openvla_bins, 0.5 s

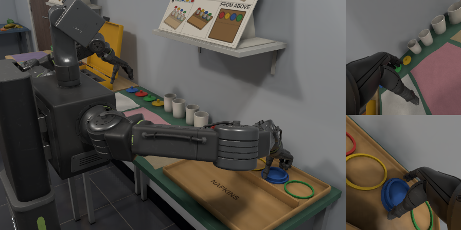R 338 186 1095, 1 91 41, 81 -24 53, 81, tips 13 -10 103, 20 89 104, 5 90 105, -9 34 55, -18 33 50. L -229 -160 1490, 0 91 41, -81 24 -53, 81, tips 13 10 103, 18 -89 104, 3 -90 105, -11 -90 102, -24 -88 86. Base. Camera 645, 0 -91 -41

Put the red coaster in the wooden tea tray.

128 102 118 128 128 128 255 128 128 128 128 128 128 128 128 128 128 128 128 128 128 128 128 128 128 128 128 128 255 128 128 128 128 128 128 128 128 128 128 128 128 128 128 128 128 128 128
